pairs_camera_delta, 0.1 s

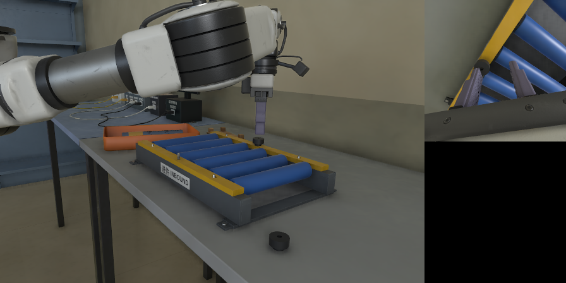R 111 -33 722, -1 97 23, -16 22 -96, 44. Base. Camera 1043, 2 -97 -24

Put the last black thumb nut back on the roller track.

position x=-1 y=+9 z=-51 rotation rx=+0.0 ry=-4.0 rz=-0.5 grip=-1 | base forward=+0 left=+0 turn_left=+0.0
